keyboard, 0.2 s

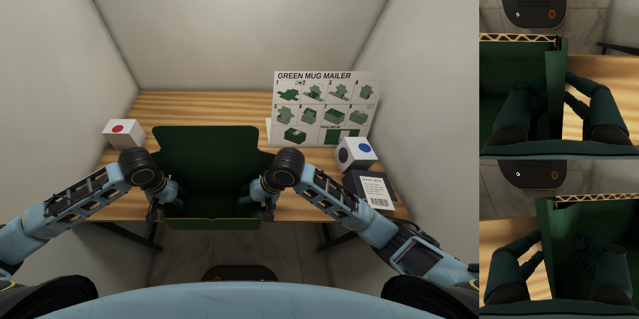R 40 537 213, -30 95 0, -95 -30 2, 47, tips 18 -32 131, 19 31 131, -19 32 131, -19 -32 131. L -210 545 215, 6 100 0, -100 6 0, 2, tips 19 11 130, 19 -7 130, -19 -7 130, -19 11 130. Base. Head 0 54. Camera 1385, 0 81 58, 100 0 0

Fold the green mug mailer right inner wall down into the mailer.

R> x20 thumb 0 5 -1 index 0 -4 -1 middle 0 -5 -1 ring 0 5 -1 L> s1 x2
